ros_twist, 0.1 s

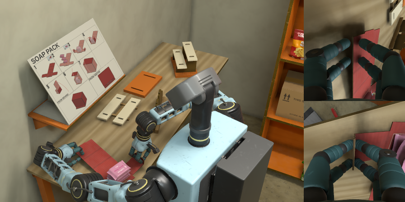R 408 -105 840, 15 7 -99, 2 100 7, 0, tips 19 -6 130, 19 6 131, -19 5 130, -19 -9 128. L 639 50 838, 10 -78 -62, -14 -62 77, 13, tips 19 15 131, 19 -14 131, -19 -14 131, -19 15 131. Base. Camera -372 733 2021, 51 -61 -60, -77 -64 -1

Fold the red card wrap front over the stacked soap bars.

right_twist: {linear: {x: 0.003, y: -0.002, z: -0.003}, angular: {x: 0.01, y: 0.09, z: 0.01}}
right_gripper: {position: 0.000}
right_thumb: {thumb_x: 0.000, thumb_y: 0.000, thumb_z: 0.000}
right_index: {index_x: 0.000, index_y: 0.000, index_z: 0.000}
right_middle: {middle_x: 0.000, middle_y: 0.000, middle_z: 0.000}
right_ring: {ring_x: 0.000, ring_y: 0.000, ring_z: 0.000}
left_twist: {linear: {x: -0.008, y: -0.039, z: 0.020}, angular: {x: -0.11, y: -0.20, z: -0.13}}
left_gripper: {position: 0.013}
left_thumb: {thumb_x: 0.000, thumb_y: 0.000, thumb_z: 0.000}
left_index: {index_x: 0.000, index_y: 0.000, index_z: 0.000}
left_middle: {middle_x: 0.000, middle_y: 0.000, middle_z: 0.000}
left_ring: {ring_x: 0.000, ring_y: 0.000, ring_z: 0.000}
cmd_vel: {linear: {x: 0.000, y: 0.000}, angular: {z: 0.00}}
